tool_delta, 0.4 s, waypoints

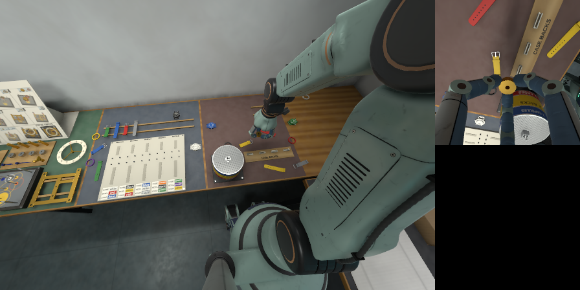R 189 565 347, 0 100 1, -13 1 -99, 21, tips 0 -18 146, 16 9 146, -16 9 146. Base. Head -6 63. Camera 1510, 0 89 46, 100 0 0

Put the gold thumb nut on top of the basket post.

R412589481500499460485t500506498i493497497m508496497 B500500500
